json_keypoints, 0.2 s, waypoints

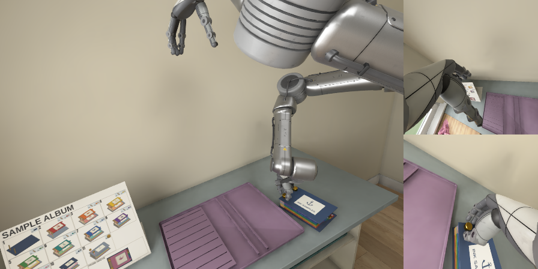R 492 -111 64, 1 -3 -100, 53 -85 3, 27, tips 15 29 134, 26 72 136, 7 72 135, -11 43 71. L 691 76 706, 0 0 -100, -100 0 0, 104, tips 9 10 133, 25 -112 135, 6 -113 135, -11 -113 131. Base. Camera 379 609 690, 51 -77 -38, -86 -48 -18
{"right": {"points": [490.4, -107.6, 184.1, 479.3, -91.2, 63.5, 504.0, -130.9, 64.9], "thumb": [15.1, 29.1, 133.8], "index": [25.7, 71.7, 135.5], "middle": [7.0, 72.4, 135.1], "ring": [-10.6, 43.1, 71.4]}, "left": {"points": [691.2, 75.5, 825.8, 629.0, 75.5, 706.0, 752.7, 75.5, 705.7], "thumb": [8.8, 9.9, 133.1], "index": [24.9, -112.4, 134.9], "middle": [6.5, -112.6, 135.3], "ring": [-11.3, -113.2, 131.3]}, "base": [0.0, 0.0, 0.000]}

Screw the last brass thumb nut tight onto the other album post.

{"right": {"points": [487.9, -109.4, 184.5, 469.4, -103.8, 63.9, 513.4, -117.9, 65.3], "thumb": [14.6, 28.5, 133.8], "middle": [7.1, 72.4, 135.1], "ring": [-10.6, 43.0, 70.8]}, "left": {"points": [691.2, 74.8, 825.8, 629.2, 74.9, 705.9, 752.9, 74.9, 705.7]}, "base": [0.0, -0.1, 0.000]}
